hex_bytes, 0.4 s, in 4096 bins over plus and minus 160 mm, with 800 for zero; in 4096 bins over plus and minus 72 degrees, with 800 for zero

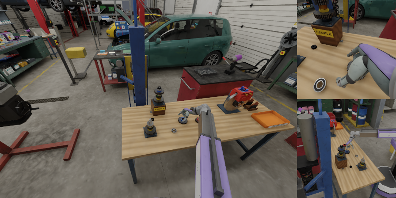R 299 773 684, -55 81 -21, -14 16 98, 50, tips 15 0 122, 15 95 121, 7 36 86, -9 31 78, -18 32 70. Camera 861, 0 63 78, 100 0 0

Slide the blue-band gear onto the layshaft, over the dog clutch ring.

5D089070F821804819753800800800800800800800800800800800800800800800
